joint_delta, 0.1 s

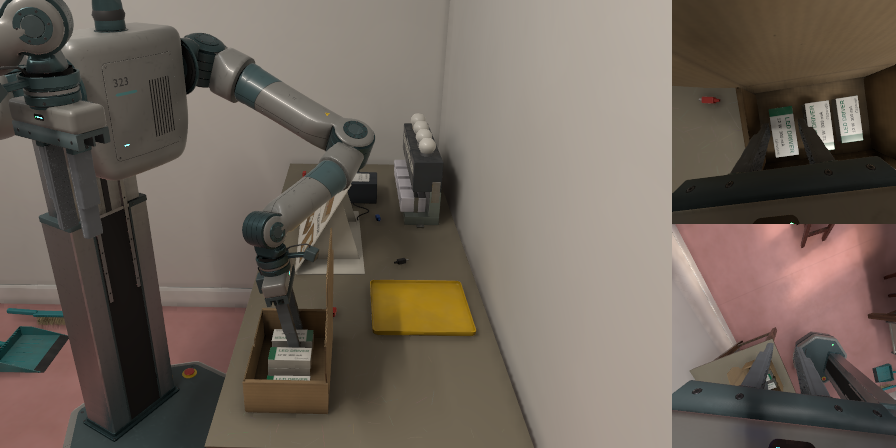R joints 107 71 -80 117 107 -110 -41, 465 -422 478, 0 0 -100, -100 0 0, 40. L joints 68 12 -104 103 -126 84 -53, 507 -2 50, 18 10 -98, 50 -87 0, 52. Torso joints 765. Base. Camera 1137 -848 817, -48 77 -43, 85 53 0

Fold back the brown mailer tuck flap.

L508501506510509509504500 B500500500
